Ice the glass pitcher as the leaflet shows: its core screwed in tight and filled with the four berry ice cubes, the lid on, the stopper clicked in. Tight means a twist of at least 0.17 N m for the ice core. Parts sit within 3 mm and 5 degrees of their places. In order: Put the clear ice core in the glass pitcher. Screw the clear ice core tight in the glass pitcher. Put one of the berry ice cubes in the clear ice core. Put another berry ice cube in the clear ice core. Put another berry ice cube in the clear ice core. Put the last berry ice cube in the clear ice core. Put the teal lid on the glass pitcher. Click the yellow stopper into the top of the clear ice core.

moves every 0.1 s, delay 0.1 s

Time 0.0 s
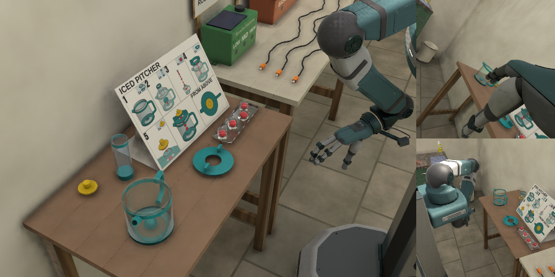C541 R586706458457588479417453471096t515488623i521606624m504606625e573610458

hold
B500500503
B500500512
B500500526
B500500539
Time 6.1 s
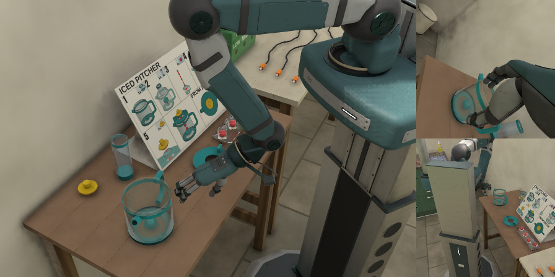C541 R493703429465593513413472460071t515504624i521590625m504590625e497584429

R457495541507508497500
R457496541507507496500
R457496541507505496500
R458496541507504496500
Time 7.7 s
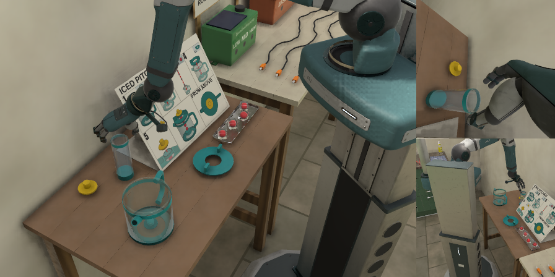C541 R438701482487589543404500471072t515503624i521590625m504590625e500569465

R499505503
R497510506501500500500
R497515506500501500500
R497518505t500506500i500494500m500495500
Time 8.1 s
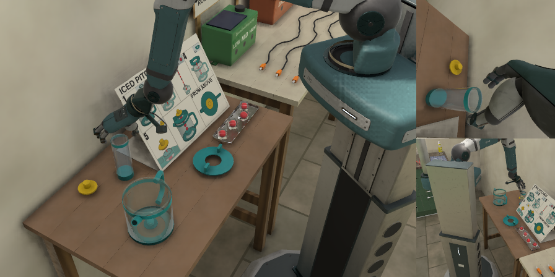C541 R437705484487589543404500471072t515503624i521590625m504590625e499573466

R499517503
R500513501t500506500i500494500m500495500
R500507500t500505500i500494500m500495500
Rt500505500i500495500m500495500
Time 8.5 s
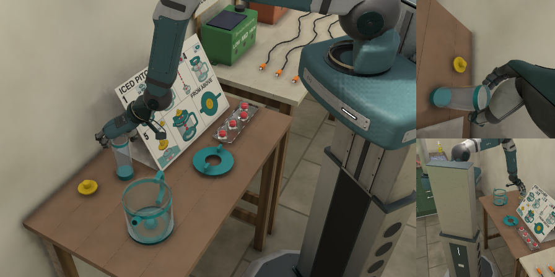C541 R437710485487589543404500472058t515510624i521583625m504584625e498578467

Rt500504500i500495500m500495500
Rt500504500i500495500m500495500
Rt500504500i500495500m500495500
Rt500504500i500499500m500495500
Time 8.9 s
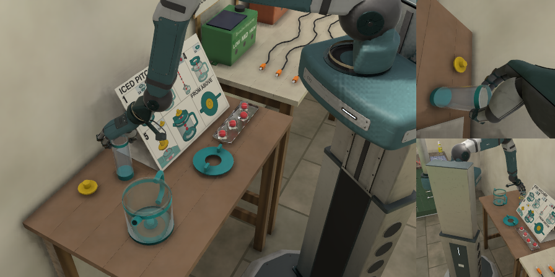C541 R437710485487589543404500472049t515514624i521578625m504579625e498578466

Rt500499500i500501500m500495500
Rt500506500i500496500m500499500
Rt501518497i500489498m500495498
Rt502529493i499482496m500492497
R500498500t502530493i499481496m500490497
R500490499t502531492i499479495m500488497
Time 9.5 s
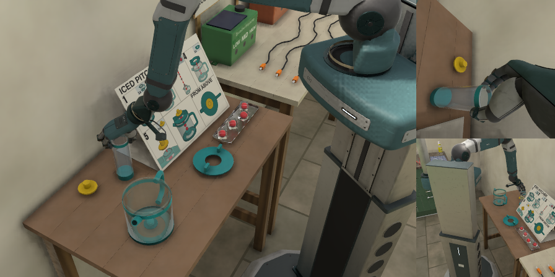C541 R437710485487589543404500472044t515517624i521576625m504576625e498578466

R501481497
R506470489500498500500
R512462479500496500500
R515457472500495500500
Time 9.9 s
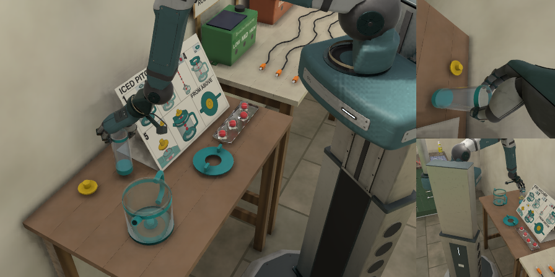C541 R439701482486589543405500470044t515516624i521575625m503576625e500571465

R516457468500494500500
R517457467500494500500
R518458466500493500500
R519460464500493499500
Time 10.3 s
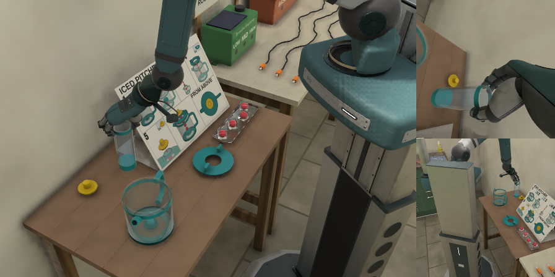C541 R445683469482589542407499462044t515516624i521575625m503576625e505553458

R520464461500492499500
R522474456500491500500
R524487453500490500500
R524497453500490499500
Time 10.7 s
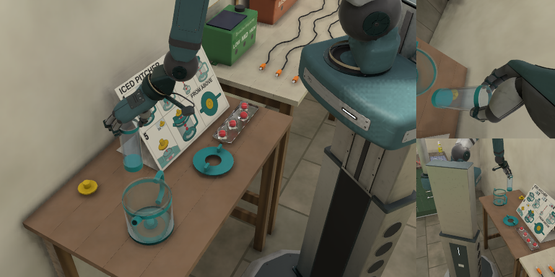C541 R455670450477589539414500449044t515516624i521575625m503576625e514537446

R522503456500490499500
R516506465500492500500
R510506477500495500500
R506504488
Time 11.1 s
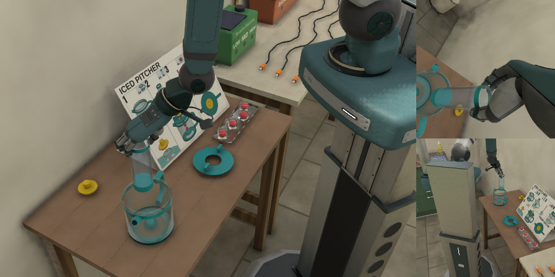C541 R462672436473589536420500440044t515516624i521575625m503576625e515537439

R502502495500499500500
hold
R500500499500500500500
R500501500
R500507500499501499500
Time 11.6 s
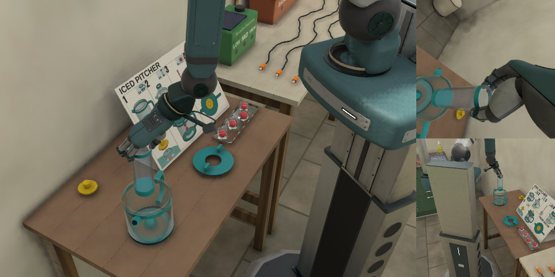C541 R463673434472589536421500439044t515516624i521575625m503576625e514538438

R500516500
R499528500499501499500
R499539500499501499500
R499545500499502499500
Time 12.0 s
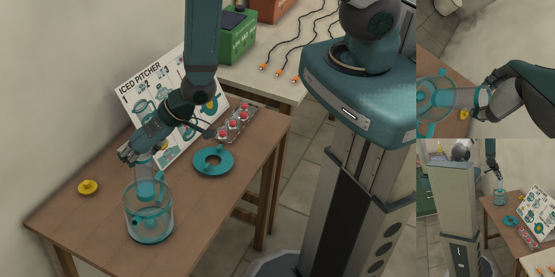C541 R462681434474590535420500440044t515516624i521575625m503576625e508547437

R500545500499501499500
R500538500499501499500
R500529499
R501520499t501531492m501489497
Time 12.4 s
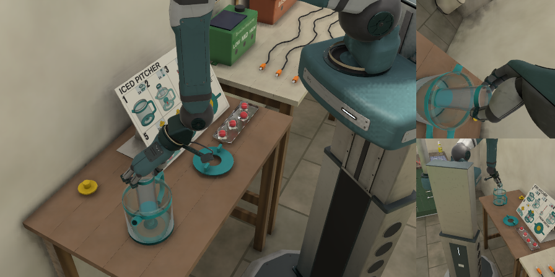C541 R462697435476591535419501442044t515516624i521575625m503576625e501559437

R501513499
R500509500
R500507500
R500505500
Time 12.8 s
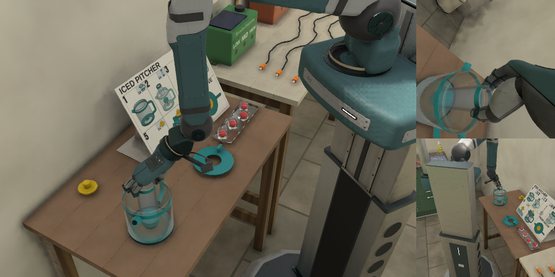C541 R462704434476591534419501442044t514516624i521575625m504576625e499566436

hold
hold
R498501501494508496500t502528493i499482496m501490498
R497500502487517492500t501522496i500486498m501492499
